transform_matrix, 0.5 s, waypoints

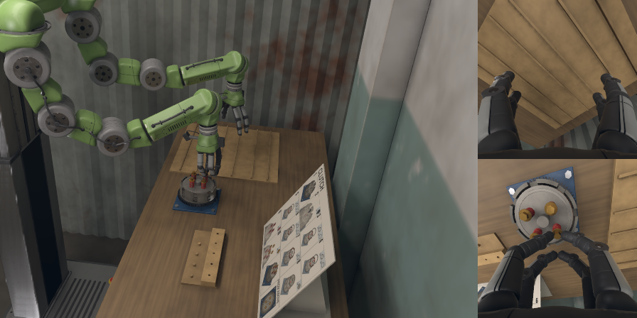R 560 0 104, 9 -2 -100, 21 98 0, 10, tips 18 -12 147, 18 13 147, -18 8 146, -18 -7 146. L 593 342 121, 0 0 -100, -71 71 0, 126, tips 18 76 146, 18 -76 146, -18 -71 147, -18 72 147. Base. Camera 716 -1354 975, -4 86 -51, 99 9 8
right matrix: -0.974 0.208 0.092 0.560 0.207 0.978 -0.022 0.000 -0.094 -0.002 -0.996 0.104; gripper: 0.010; thumb: 0.018 -0.012 0.147; index: 0.018 0.013 0.147; middle: -0.018 0.008 0.146; ring: -0.018 -0.007 0.146
left matrix: -0.705 -0.709 -0.002 0.593 -0.709 0.705 -0.003 0.342 0.003 -0.001 -1.000 0.121; gripper: 0.126; thumb: 0.018 0.076 0.146; index: 0.018 -0.076 0.146; middle: -0.018 -0.071 0.147; ring: -0.018 0.072 0.147
base: 0.000 0.000 0.000

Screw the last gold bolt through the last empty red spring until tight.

right matrix: -0.639 -0.767 0.057 0.554 -0.764 0.641 0.074 0.017 -0.094 0.004 -0.996 0.105; gripper: 0.016; thumb: 0.018 -0.016 0.147; index: 0.018 0.016 0.147; middle: -0.018 0.016 0.147; ring: -0.018 -0.016 0.147
left matrix: -0.704 -0.710 0.001 0.593 -0.710 0.704 -0.001 0.342 0.000 -0.002 -1.000 0.121
